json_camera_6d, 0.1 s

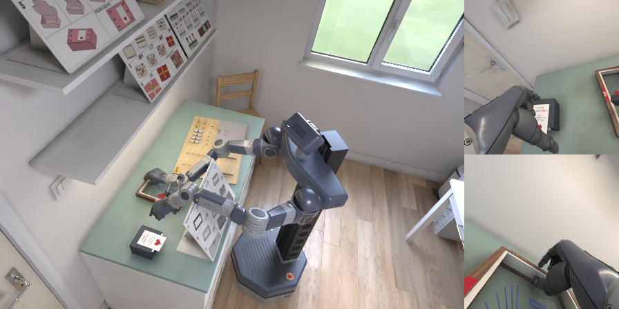R -481 153 1753, -68 34 65, -64 -71 -30, 9, tips 15 30 124, 15 64 126, 7 43 74, -10 40 66, -21 39 60. L -320 271 1417, -13 60 79, 98 -5 20, 64, tips 15 7 125, 15 -101 125, 6 -44 74, -9 -40 66, -21 -40 60. Base. Camera 1422, 9 -70 -70
{"right": {"position": [-0.481, 0.153, 1.753], "rotation": [-0.356, 0.616, -0.703, -0.641, -0.708, -0.296], "gripper": 0.009, "thumb": [0.015, 0.030, 0.124], "index": [0.015, 0.064, 0.126], "middle": [0.007, 0.043, 0.074], "ring": [-0.010, 0.040, 0.066], "little": [-0.021, 0.039, 0.060]}, "left": {"position": [-0.320, 0.271, 1.417], "rotation": [-0.157, -0.799, 0.580, 0.979, -0.047, 0.201], "gripper": 0.064, "thumb": [0.015, 0.007, 0.125], "index": [0.015, -0.101, 0.125], "middle": [0.006, -0.044, 0.074], "ring": [-0.009, -0.040, 0.066], "little": [-0.021, -0.040, 0.060]}, "base": [0.000, 0.000, 0.000]}

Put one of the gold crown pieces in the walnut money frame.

{"right": {"position": [-0.475, 0.151, 1.749], "rotation": [-0.357, 0.616, -0.702, -0.640, -0.709, -0.297], "gripper": 0.009, "thumb": [0.015, 0.030, 0.124], "index": [0.015, 0.064, 0.126], "middle": [0.006, 0.043, 0.073], "ring": [-0.010, 0.040, 0.066], "little": [-0.021, 0.039, 0.060]}, "left": {"position": [-0.320, 0.271, 1.417], "rotation": [-0.157, -0.799, 0.581, 0.978, -0.046, 0.201], "gripper": 0.064, "thumb": [0.016, 0.007, 0.124], "index": [0.015, -0.101, 0.125], "middle": [0.006, -0.044, 0.075], "ring": [-0.009, -0.040, 0.067], "little": [-0.021, -0.040, 0.060]}, "base": [0.000, 0.000, 0.000]}
